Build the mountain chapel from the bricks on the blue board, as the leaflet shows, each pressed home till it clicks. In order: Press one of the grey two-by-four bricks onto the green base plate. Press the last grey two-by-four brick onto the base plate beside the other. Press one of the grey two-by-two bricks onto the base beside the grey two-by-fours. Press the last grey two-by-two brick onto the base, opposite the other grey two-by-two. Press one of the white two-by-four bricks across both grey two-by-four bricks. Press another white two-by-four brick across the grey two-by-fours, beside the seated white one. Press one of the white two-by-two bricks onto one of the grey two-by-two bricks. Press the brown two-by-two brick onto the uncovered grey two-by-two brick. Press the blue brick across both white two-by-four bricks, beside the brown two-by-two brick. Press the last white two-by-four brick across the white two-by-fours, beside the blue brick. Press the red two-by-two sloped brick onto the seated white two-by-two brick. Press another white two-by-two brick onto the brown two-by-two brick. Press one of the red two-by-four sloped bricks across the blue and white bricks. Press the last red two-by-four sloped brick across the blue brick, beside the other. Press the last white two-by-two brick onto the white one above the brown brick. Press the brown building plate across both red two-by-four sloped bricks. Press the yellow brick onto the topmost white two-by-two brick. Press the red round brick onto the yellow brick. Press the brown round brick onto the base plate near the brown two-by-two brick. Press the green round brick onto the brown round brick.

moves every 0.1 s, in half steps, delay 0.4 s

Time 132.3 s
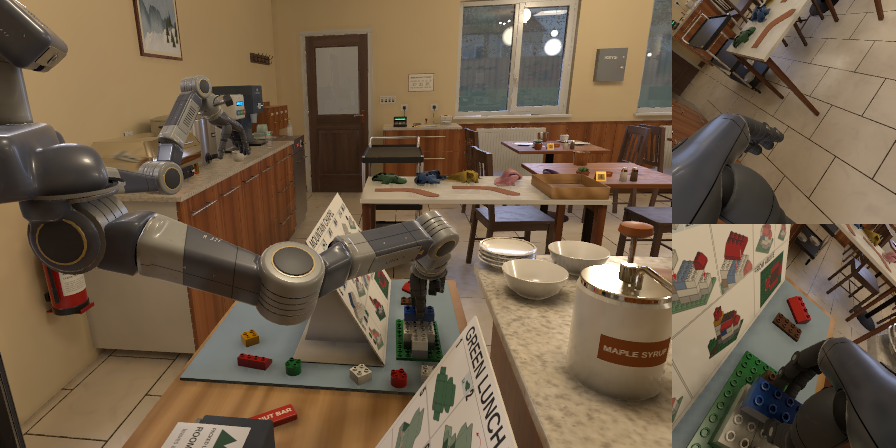C517 R543619469500600500513500599026t515527624i524567625m506567625r490543556l478542551e481569396 L418551617500600500444500417096t515512623i521394624m504394625r487393622l472396602e380558552

R496498499
hold
R496498499t502531488m500485495
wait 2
R497502501
R496506500
R496506500
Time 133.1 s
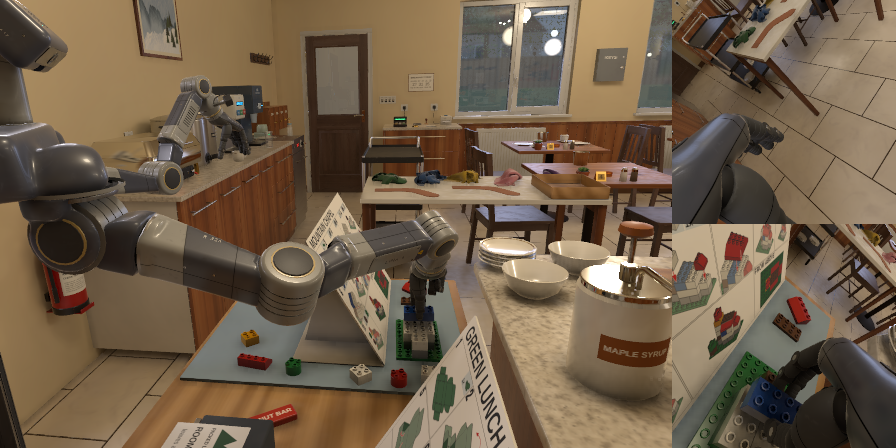C517 R543619469500600500513500599026t515527624i524567625m506567625r490543556l478542551e481569396 L418551617500600500444500417096t515512623i521394624m504394625r487393622l472396602e380558553

R498506499
R498504499
R498502499
R496502499
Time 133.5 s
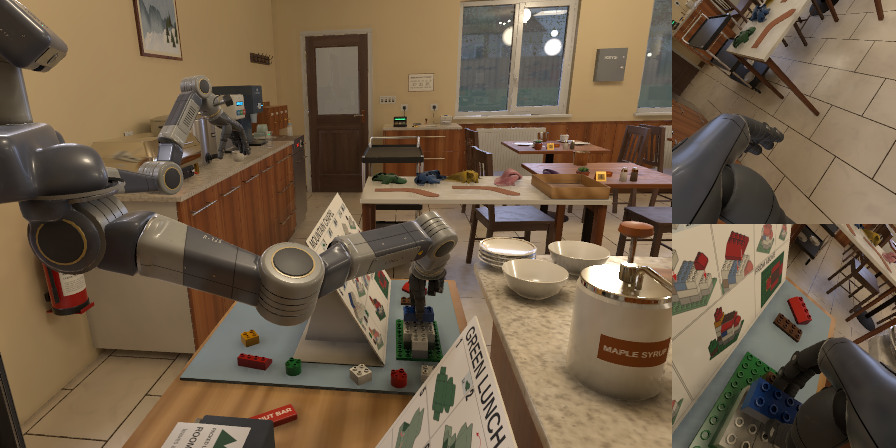C517 R543619469500600500513500599026t514527624i524567625m507568626r490543556l478542551e481569396 L418551617500600500444500417096t515512623i521394624m504394625r487393622l472396602e380558553

R497504497
R497512497
R499522497t505530488m499484493
R497532497
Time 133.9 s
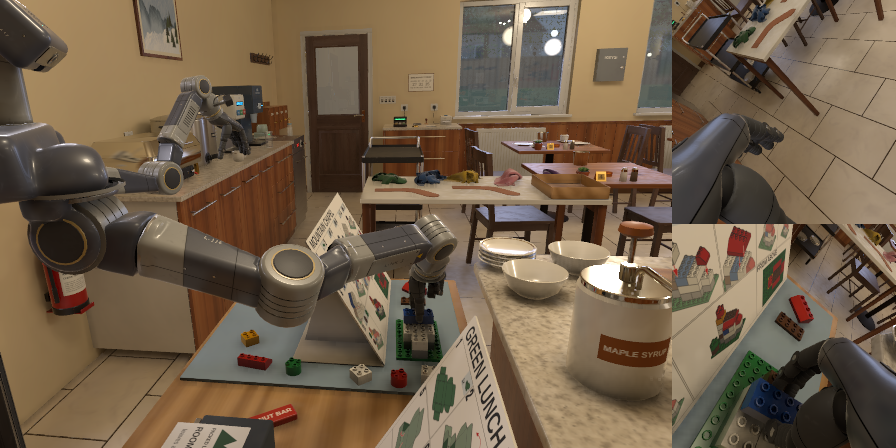C517 R543621469500600500513500599026t514527624i524567625m507568626r490543556l478542551e481570396 L418551617500600500444500417096t515512623i521394624m504394625r487393622l472396602e380558553

R497540497
R498540495
hold
R498532495
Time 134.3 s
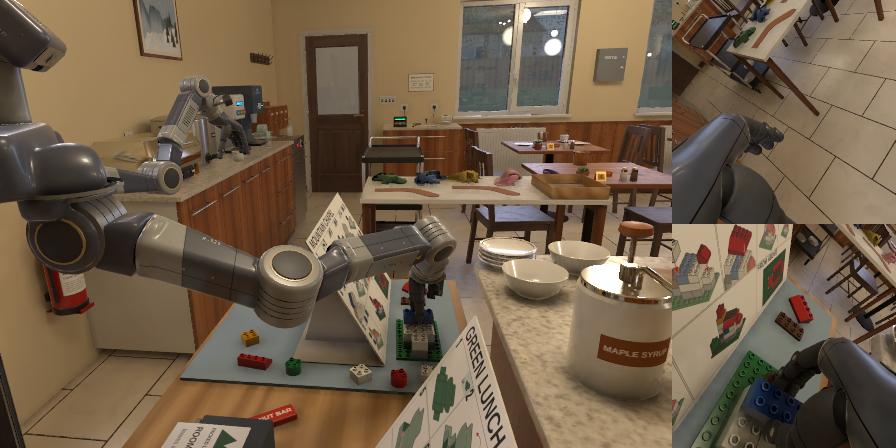C517 R543621470501600501513499599025t514527624i524567625m507567625r490543556l478542551e481570396 L418551617500600500444500417096t515512623i521394624m504394625r487393622l472396602e380558552

hold
R498530495
R498518495
R498506495
R498502495
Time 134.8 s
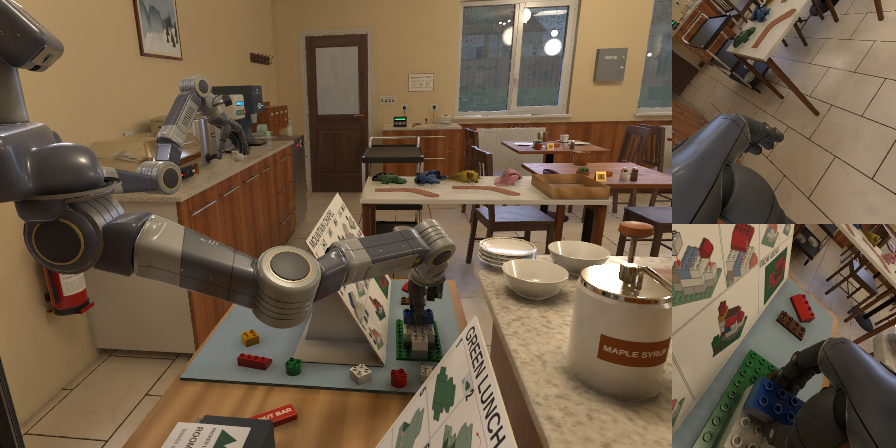C517 R543623470501600501513498599025t514526623i524566624m507566624r490543556l478542551e481571397 L417551617500600500444500417096t515512623i521394624m504394625r487393622l472396602e380558552

R498502495499500502500t503524493i499489497m499489497
R498500495t501508498i499496499m500496499
Rt499499500i500501500m500501500
R497500497t499498500i500502500m500502500
Rt499497500i500503500m500503500
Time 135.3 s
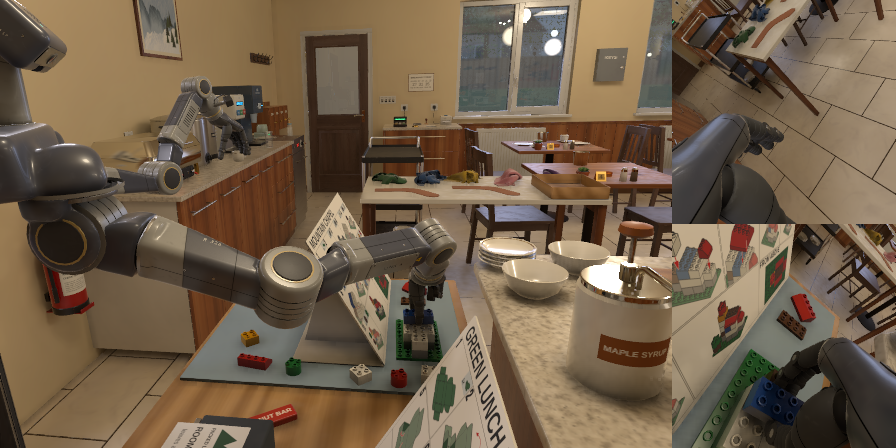C517 R543622470500600500513500599026t514526624i524566625m507566624r490543556l478542551e481571397 L418551618500600500444500417096t515512623i521394624m504394625r487393622l472396602e380558552

hold
Rt500498500i500502500m500502500
hold
hold
